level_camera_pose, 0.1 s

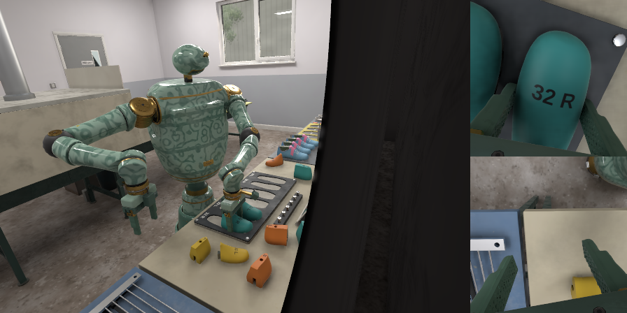R -324 483 669, 0 100 -1, 33 1 94, 74. L -36 596 796, 1 100 1, -47 1 -88, 69. Base. Camera 625, -2 37 93, 100 6 0
R419621417500600499533501594074 L491649449501600501453501412069 B500500500

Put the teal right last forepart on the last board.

L491649449501600501453501412080
